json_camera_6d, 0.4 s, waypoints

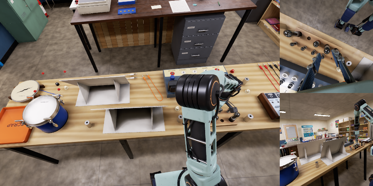R 417 116 862, 8 56 83, -73 60 -34, 45. Base. Camera 945, -6 -57 -82
{"arm": {"position": [0.417, 0.116, 0.862], "rotation": [0.680, 0.577, -0.453, -0.729, 0.596, -0.336], "gripper": 0.045}, "base": [0.000, 0.000, 0.000]}

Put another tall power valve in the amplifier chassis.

{"arm": {"position": [0.420, 0.152, 0.906], "rotation": [0.680, 0.576, -0.454, -0.730, 0.594, -0.339], "gripper": 0.045}, "base": [0.000, 0.000, 0.000]}
